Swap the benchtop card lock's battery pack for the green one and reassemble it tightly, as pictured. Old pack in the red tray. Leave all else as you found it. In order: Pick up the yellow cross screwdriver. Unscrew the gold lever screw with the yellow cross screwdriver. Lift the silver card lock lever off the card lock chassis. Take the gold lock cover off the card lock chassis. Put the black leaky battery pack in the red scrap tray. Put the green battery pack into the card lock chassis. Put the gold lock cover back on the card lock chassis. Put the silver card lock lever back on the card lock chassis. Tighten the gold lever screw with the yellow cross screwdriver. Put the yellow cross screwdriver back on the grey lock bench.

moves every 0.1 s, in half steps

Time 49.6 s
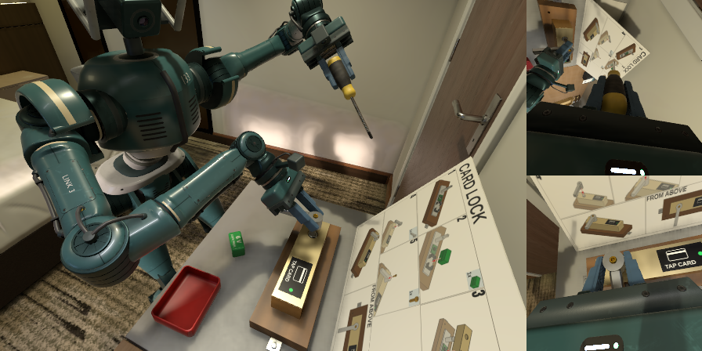C536 R533604352571565472462500407031e443581313 L546544398534559427580441490029e524541508

R486480541501460507500
R482498553504446507500
R479510559504438507500e468494475
R476516562504436504500e467498477
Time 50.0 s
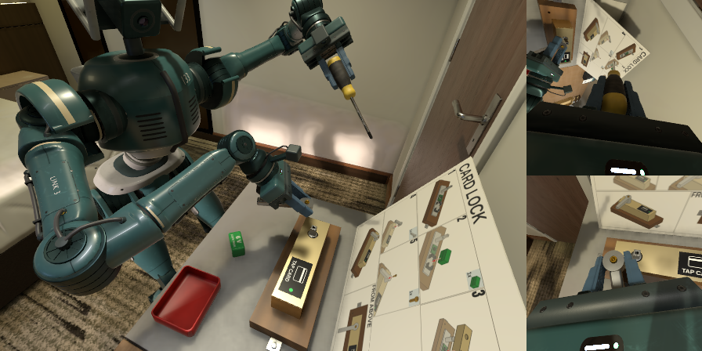C536 R529604361573569498496501400031e438579308 L546544398534559427580441490029e524541508

R476514565504436499500e468504481
R475514563506436494500e472504485
R475514563507436493500
R473512562507438490500
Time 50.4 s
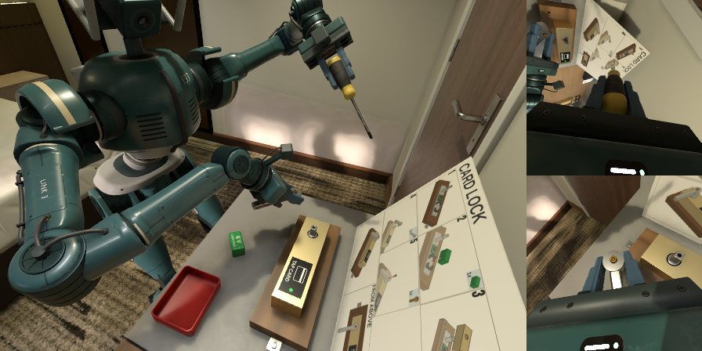C536 R523607377566565538547504412031e432579305 L546544398534559427580441490029e524541508

R473514559509440486500
R475522552509442483500
R479532545509450483500
R485554531506470489500
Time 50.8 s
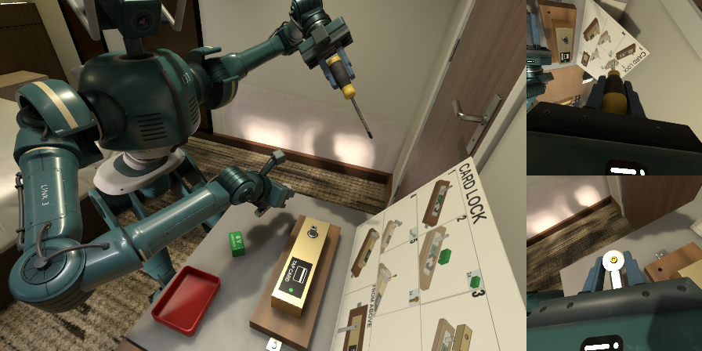C536 R519611386554556562575501434031e430584305 L546544398534559427580441490029e524541508

R491572517
R496570507e494530511
R499556501e497520508
R500536500
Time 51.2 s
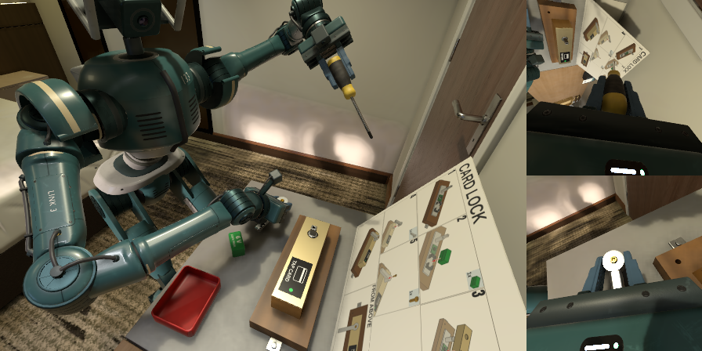C536 R518627388552554566578500437031e428591307 L546544398535559427580441490029e524541508

R500520500
R500508500
R500504500500500500519
hold
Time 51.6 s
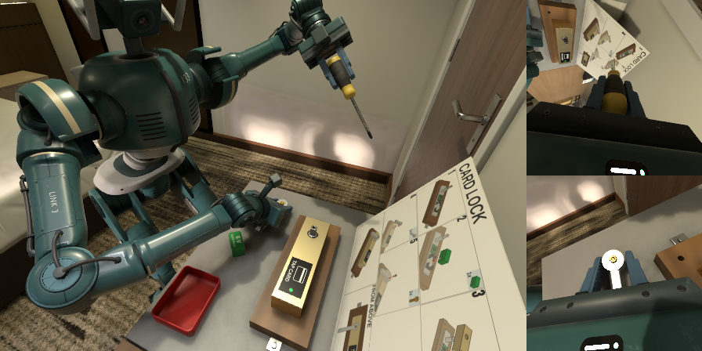C536 R518628388552555565578500437041e428593308 L546544398535559427580441490029e524541508

hold
hold
hold
hold
R499488499
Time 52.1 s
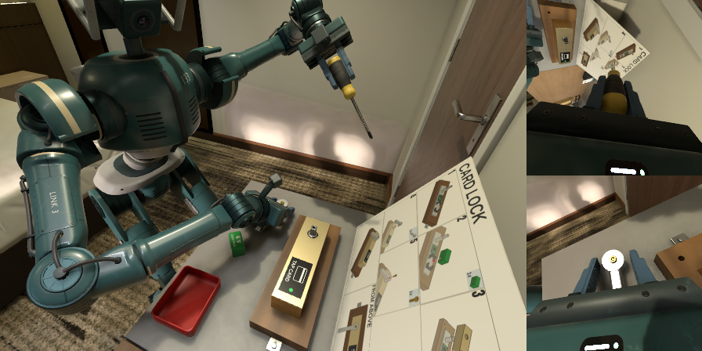C536 R518628388552554565578500437050e428593308 L546544398535559427580441490029e524541508

R499474499
R500454500
R501438499500500500535
R503418489500498500500
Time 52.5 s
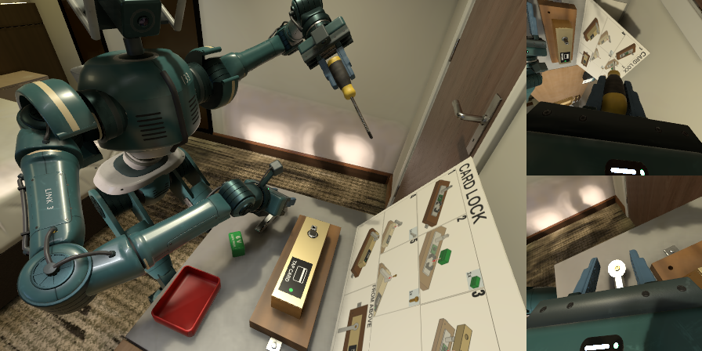C536 R518619388553554565578500437050e429589306 L546544398534559427580441490029e524541508

R503412475499496501500
R510438444499490501500
R516470413499484501500
R518490397499482501500
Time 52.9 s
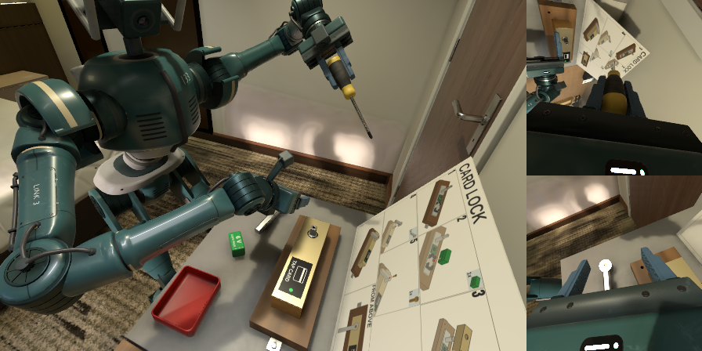C536 R520606376548556568582500442085e428583304 L546544398535559427580441490029e524541508

R518494397500482500500
R518498397499484499500
R518500397497484500500
R518508397499484501500
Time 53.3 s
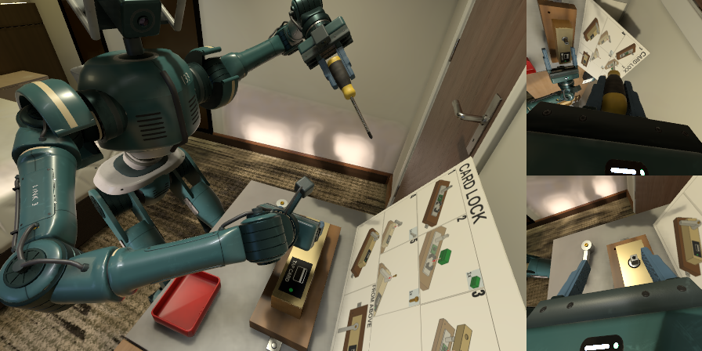C536 R524605351537557573589500454085e428583304 L546544398535559427580441490029e524541508

R518520406499484501500
R511540439
R506552475499496499500
R503550494
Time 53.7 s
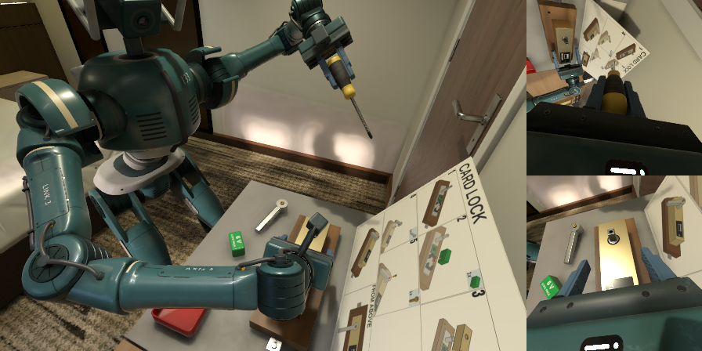C536 R526614340532557576592500461085e433584307 L546544398535559427580441490029e524541508

R501532499
R500514500
R500506500
hold
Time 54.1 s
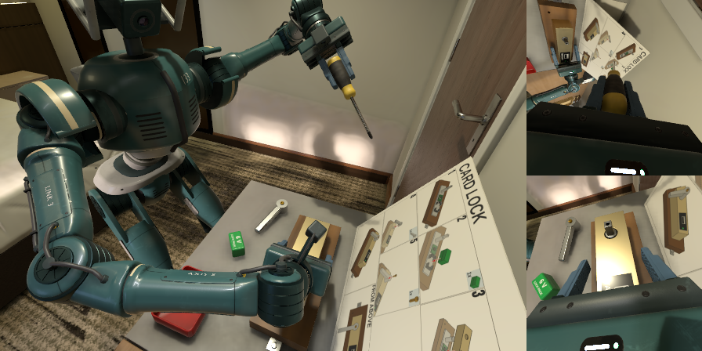C536 R526617340533557575592500460085e433586308 L546544398534559427580441490029e524541508

R500500500500502500485
hold
R500500500
hold
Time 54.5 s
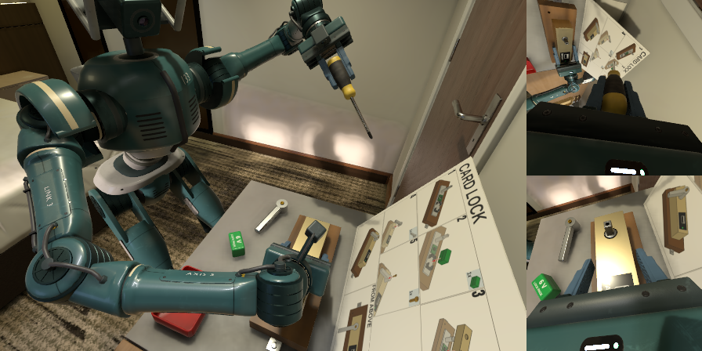C536 R526617340533557575591500460070e433586307 L546544398534559427580441490029e524541508

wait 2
R500502497500502500460
R499504496500502500460
R500504497500502500460
R500500500500502500460
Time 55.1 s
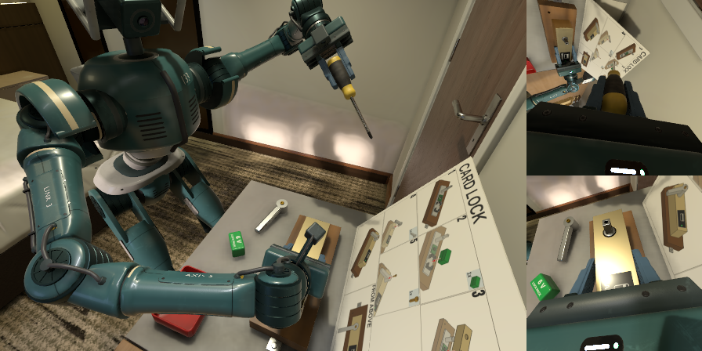C536 R526618340534557574591500458058e433586307 L546544398535559427580441490029e524541508

R500494500500500500490
R499484499500500500490
R500462500500500500490
R500442500
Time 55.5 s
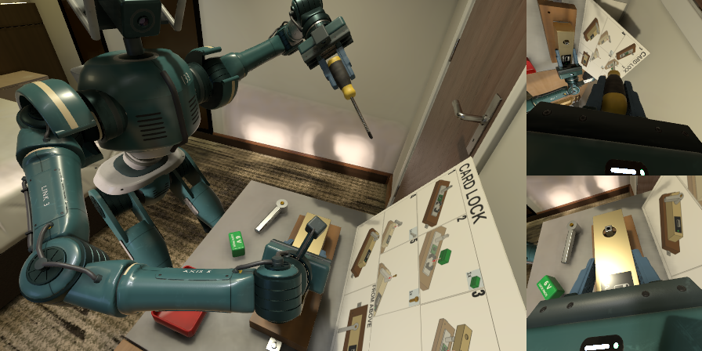C536 R526613340534557574591500458058e432585307 L546544398534559427580441490029e524541508

R500424500
R497416506
R481432532
R465460561
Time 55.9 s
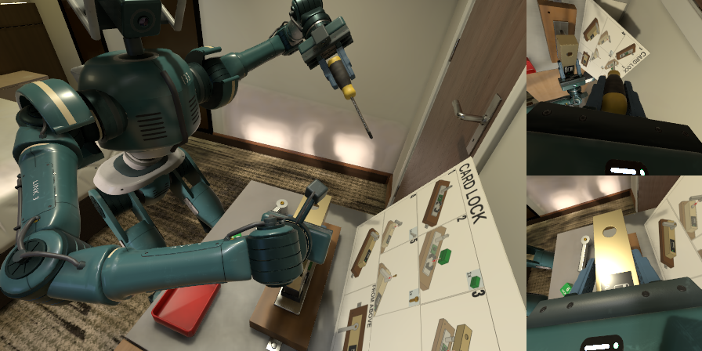C536 R524598344534558574591500458058e431578304 L546544398534559427580441490029e524541508

R452486582e459500481
R446500594
R444506598
R446506596
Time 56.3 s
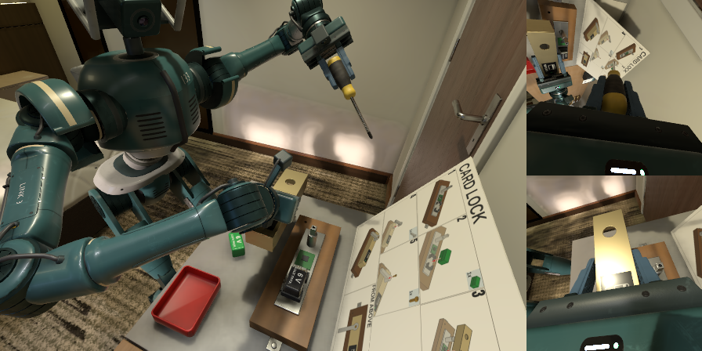C536 R513597364535557574591500458058e423579301 L546544398534559427580441490029e524541508

R446506596499498501500
R446504596
R446504596
R447508595
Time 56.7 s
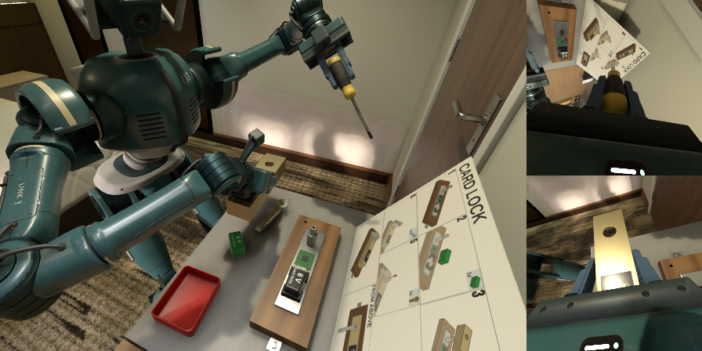C536 R501598385534558574591500458058e422579300 L546544398534559427580441490029e524541508

R451530585
R462556570
R476584542501500501500e498534510
R490596515
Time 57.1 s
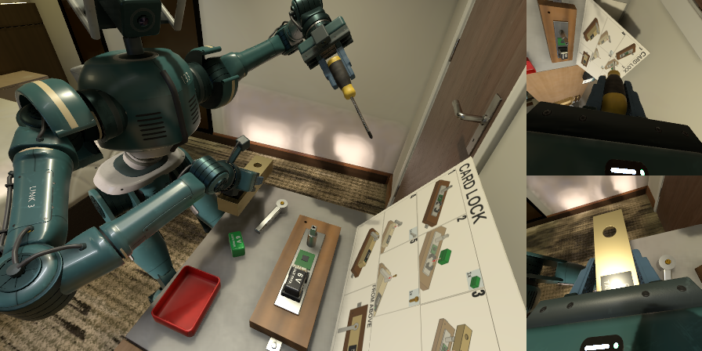C536 R494612398534557575591500459058e423584302 L546544398535559427580441490029e524541508

R497584503
R500560500
R500534500
R500518497
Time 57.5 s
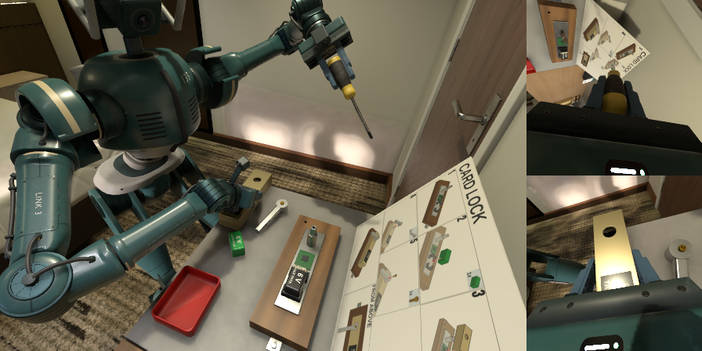C536 R494623398534557575591500459058e421591304 L546544398534559427580441490029e524541508

R500508497
R500508497499502501518
hold
hold
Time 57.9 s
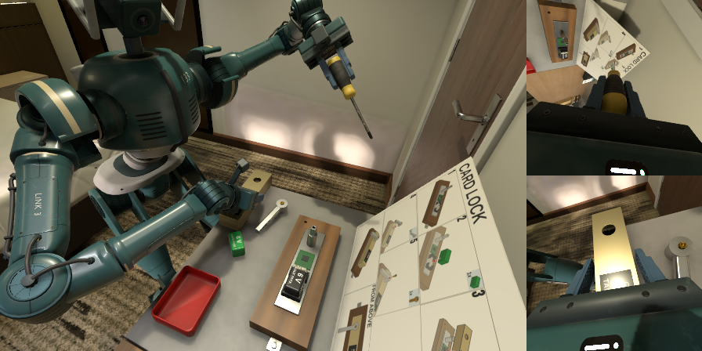C536 R494624398534557575591500458072e421591304 L546544398534559427580441490029e524541508

hold
hold
hold
R500490500
R500476500
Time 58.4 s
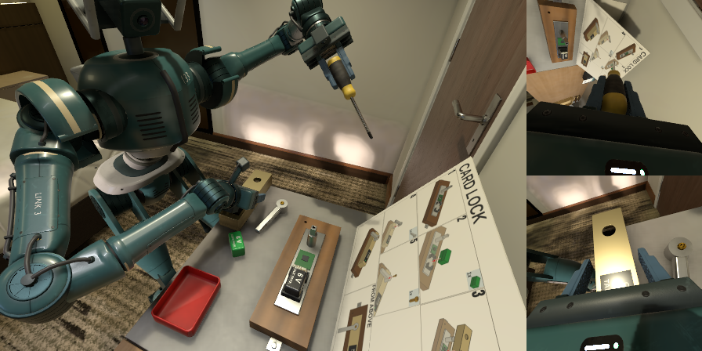C536 R494623398534557574591500458076e421591304 L546544398534559427580441490029e524541508

R500458500
R502448496500500500480
R512450466
R525460434
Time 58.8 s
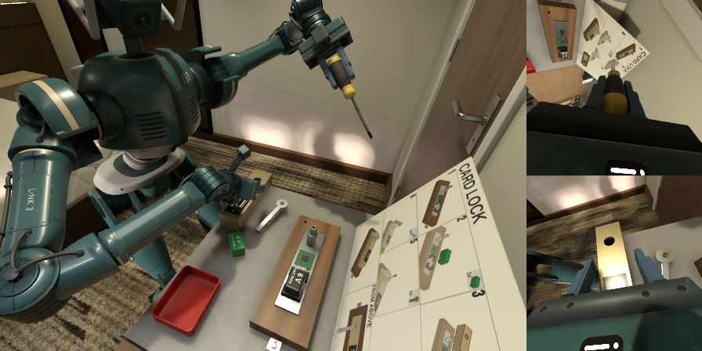C536 R496613393534557574591500458061e421586302 L546544398534559427580441490029e524541508

R535478409
R539492396501498499500
R539498391
R539500391
